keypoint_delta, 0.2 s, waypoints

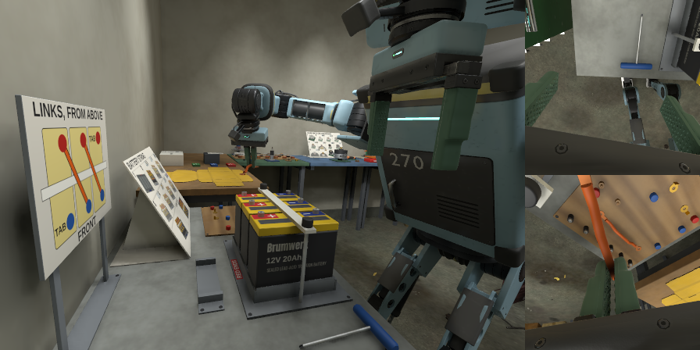R -31 118 819, 9 93 36, -97 0 24, 7. L 169 19 292, 1 100 0, -11 0 99, 110. Base. Camera 352, 1 19 98, 100 -5 0

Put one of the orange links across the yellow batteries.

R516499454501500497515500497 L500500500 B500500500
